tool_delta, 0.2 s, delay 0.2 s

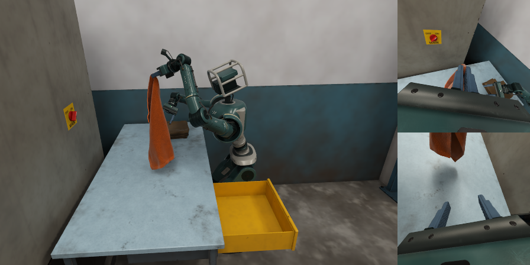R -248 650 1677, -32 67 -67, -89 -46 -4, 66. L -248 267 1378, -81 42 40, 43 -2 90, 5. Base. Camera 1686, 0 41 91, 100 1 0

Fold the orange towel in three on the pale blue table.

R533502484501518518500 L505502489481501508495 B500500500
